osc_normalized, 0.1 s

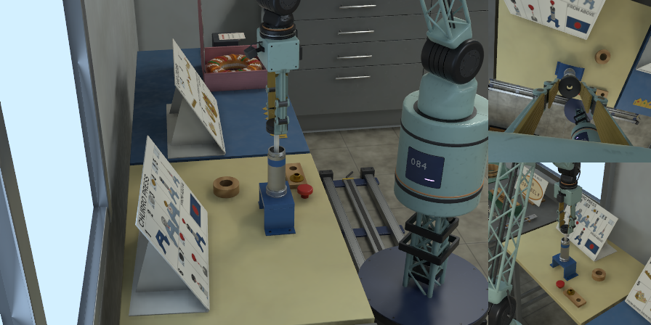R 660 -203 1154, 0 0 -100, -62 -78 0, 56. Base. Camera 2008 784 1993, -67 -55 -50, -63 78 -2

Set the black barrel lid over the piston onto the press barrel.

[0.002, 0.000, -0.029, 0.000, 0.000, 0.000, 0.47, 0.000, 0.000, 0.000]
